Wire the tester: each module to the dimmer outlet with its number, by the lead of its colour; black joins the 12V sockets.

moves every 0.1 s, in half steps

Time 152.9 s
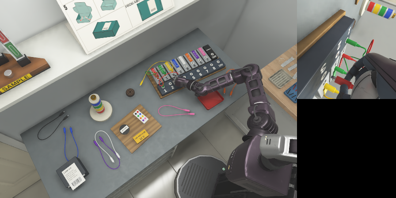C565 R542794424482538591402500480000t516529590i516546591m505537553r492536547l482535543e628739392

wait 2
R499498498
hold
Rt502524483i505478482
hold
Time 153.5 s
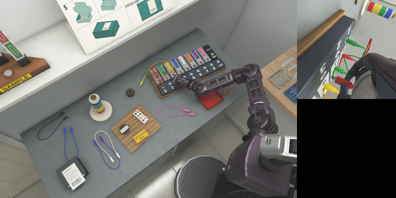C565 R542794424482538591402500480000t515529590i516546591m505537553r492536547l482535543e628739392

hold
hold
hold
hold
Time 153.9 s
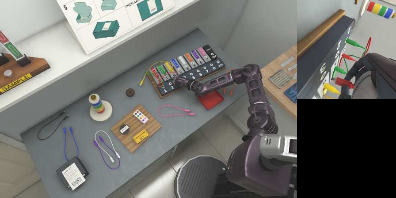C565 R542794424482538591402500480000t513529590i516546591m505537553r492536547l482535543e628739392

R502506499499500503500
R503512501e496502500
R502516499499500503500e493504500
R502514499
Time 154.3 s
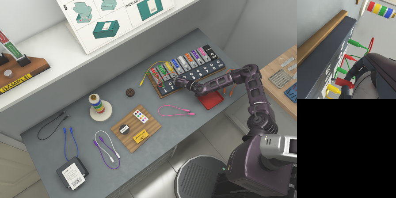C565 R542796424481538591402498480000t513529590i516546591m505537553r492536547l482535543e628739392

R499512498
R500508500
R499506498
R501504497
